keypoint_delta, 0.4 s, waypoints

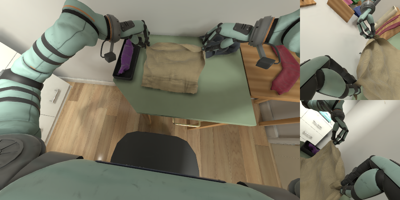R 188 279 293, -36 90 23, -75 -43 51, 0, tips 12 32 105, 18 42 105, 4 44 105. L -24 279 320, 37 91 21, -78 42 -45, 0, tips 13 -32 106, 17 -43 106, 3 -39 106. Base. Camera 1203, -4 94 33, 100 4 0

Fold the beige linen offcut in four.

R505532543500500501500500501t502514495i499492497m499498499 L505532543496502498503498502t501482494i500510496m501505497 B500500500
